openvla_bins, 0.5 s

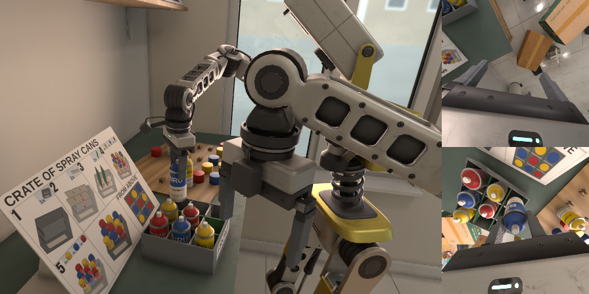R -119 67 821, -6 92 38, -50 -36 79, 46. L 49 116 402, -6 92 38, 68 32 -66, 110. Base. Camera 566, 6 -92 -38

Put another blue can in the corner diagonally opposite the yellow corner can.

125 184 151 128 128 128 79 128 128 128 128 128 128 255 128 128 128
